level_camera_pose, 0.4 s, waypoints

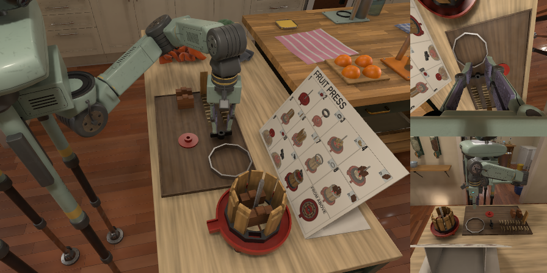R 49 514 558, 1 100 1, -100 1 5, 26. Base. Camera 702, 0 71 70, 100 0 0
R512629389501600501400501505026 B500500500

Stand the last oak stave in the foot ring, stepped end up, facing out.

R508630420500600501412500548026
